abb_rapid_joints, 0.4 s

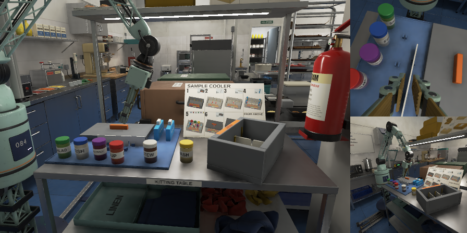R joints -5 40 108 -1 55 1, 633 52 1010, -39 -4 -92, -8 100 -1, 18. Torso joints 200. Base. Camera 988 -910 1302, -12 95 -28, 99 12 -2
MoveAbsJ [-5.2,39.9,108.3,-0.6,54.8,1.1], vmax, fine, tool0;
g_MoveTo 18.0;
Set_torso [199.8];
Set_base [0.0,0.0,0.0];

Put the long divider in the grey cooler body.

MoveAbsJ [-4.2,40.5,110.2,2.5,53.3,2.8], vmax, fine, tool0;
Set_base [0.0,0.1,0.0];
